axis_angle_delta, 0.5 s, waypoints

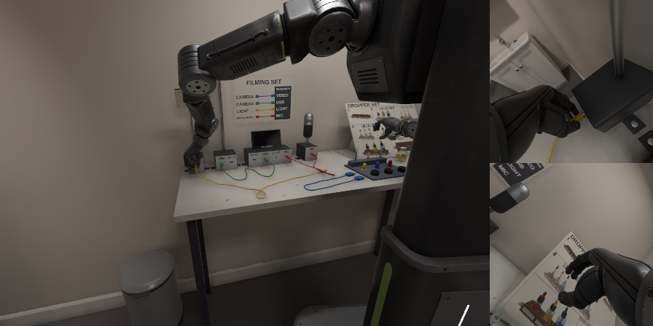R 462 -213 966, 72 -5 -69, 69 11 71, 30, tips 12 18 104, 20 61 105, 5 61 105, -8 33 56, -18 33 50. L 412 597 864, 15 -15 -98, 19 -97 17, 6, tips 11 -32 104, 20 -50 105, 4 -51 105, -9 -36 47, -18 -35 43. Base. Camera -418 395 1164, 94 -1 -33, -2 -100 -4

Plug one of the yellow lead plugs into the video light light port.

right position: 0.0 0.0 0.0; thumb: 0.0 0.0 0.0; index: 0.0 0.0 0.0; middle: 0.0 0.0 0.0; ring: 0.0 0.0 0.0; little: 0.0 0.0 0.0
left position: 0.3 0.1 0.0; rotation: 0.30 -0.63 0.72 0.5; gripper: 0.0; thumb: 0.3 -2.0 -0.9; index: -0.2 1.0 -0.4; middle: 0.0 1.0 -0.5; ring: 0.0 0.1 0.0; little: 0.0 0.0 0.0
base: 0.0 0.0 0.0
